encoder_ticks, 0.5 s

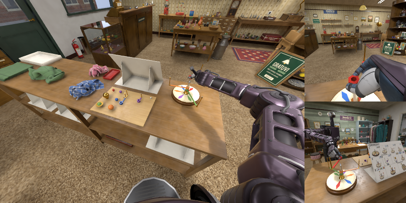R joints 83 58 -97 77 28 -40 127, 678 -382 190, 65 26 -71, 51 -85 16, 9, tips 15 25 104, 12 56 105, 5 38 53, -8 36 47, -18 35 43. Torso joints 688. Base. Head -10 47. Camera 130 -17 588, 67 -12 -73, -17 -98 0
2996,2706,946,2928,2363,1593,3494,9,15,25,104,12,56,105,5,38,53,-8,36,47,-18,35,43,688,0,0,2048,1934,2583

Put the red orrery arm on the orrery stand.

2980,2694,950,2894,2354,1602,3497,0,17,54,91,18,26,91,5,38,52,-9,35,47,-18,34,43,688,0,0,2048,1935,2583
